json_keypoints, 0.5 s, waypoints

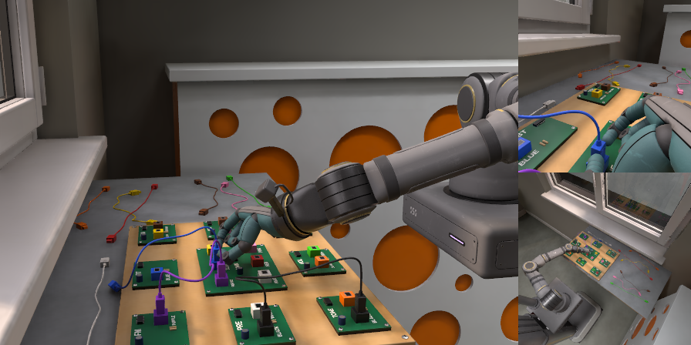R 555 136 842, 70 -3 -71, 8 -99 13, 8, tips 17 25 89, 15 53 91, 6 38 53. Base. Camera 632 903 1133, -17 -96 -22, -98 18 -1
{"arm": {"points": [470.6, 139.6, 926.9, 553.7, 149.6, 839.8, 556.0, 122.1, 843.3], "thumb": [16.8, 25.0, 89.4], "index": [14.8, 52.8, 91.4], "middle": [5.7, 37.9, 52.7]}, "base": [0.0, 0.0, 0.000]}

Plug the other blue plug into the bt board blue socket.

{"arm": {"points": [448.0, 141.3, 959.9, 531.1, 151.3, 872.8, 533.5, 123.5, 876.4], "thumb": [14.9, 25.1, 90.4], "index": [14.9, 53.8, 91.2], "middle": [5.7, 37.9, 57.8]}, "base": [0.0, -0.1, 0.000]}
